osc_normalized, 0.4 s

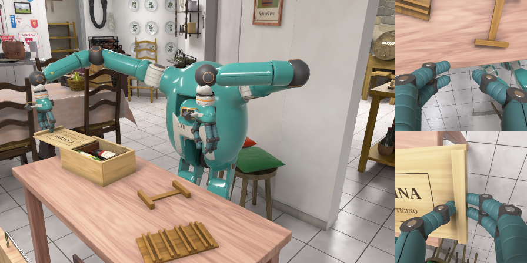R 364 -625 945, 3 17 -98, -17 -97 -18, 10, tips 0 -14 145, 12 13 146, -12 13 147. L 463 199 1048, 1 0 -100, -50 -87 0, 31, tips 0 25 145, 12 -23 147, -12 -24 147. Base. Camera 1371 586 1441, -86 -39 -33, -42 91 3

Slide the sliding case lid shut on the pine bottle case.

[0.012, 0.077, -0.003, 0.000, 0.000, 0.000, 1.00, 0.000, -0.107, 0.071, 0.000, 0.079, 0.041, 0.000, 0.086, 0.048, 0.000, 0.000, 0.000, 0.000, 0.000, 0.000, 0.51, 0.000, 0.000, 0.000, 0.000, 0.000, 0.000, 0.000, 0.000, 0.000, 0.000, 0.000, 0.000]
